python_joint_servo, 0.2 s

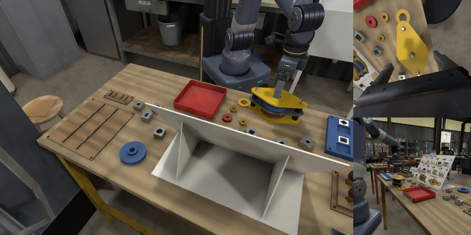R joints 13 20 83 0 76 -48, 469 -95 135, 1 -1 -100, -58 82 -1, 110. Torso joints 380. Camera 916 -630 607, -67 22 -70, 36 93 -6
arm.servo_j([0.226, 0.356, 1.453, -0.005, 1.326, -0.841])
arm.gripper.move(0.110)
torso.move(0.380)

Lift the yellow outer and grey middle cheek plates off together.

arm.servo_j([0.226, 0.359, 1.461, -0.005, 1.314, -0.840])
